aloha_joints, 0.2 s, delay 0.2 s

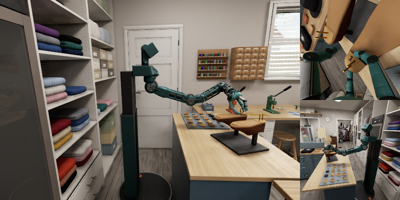R joints 6 65 57 -63 -78 -122, 716 -230 1119, 26 -51 -82, -19 80 -56, 65, tips 0 -46 153, 18 10 157, -49 28 153. Torso joints 636. Base. Camera 133 -1302 1433, -5 98 -21, 100 5 -2
[0.097, 1.139, 0.987, -1.106, -1.363, -2.122, 0.44, 0.000, -0.046, 0.153, 0.018, 0.010, 0.157, -0.049, 0.028, 0.153, 0.636, 0.000, 0.000, 0.000]

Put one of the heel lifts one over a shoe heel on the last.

[0.097, 1.140, 0.983, -1.106, -1.362, -2.119, 0.43, 0.000, -0.035, 0.153, 0.022, 0.013, 0.157, -0.054, 0.031, 0.152, 0.636, 0.000, 0.000, 0.000]
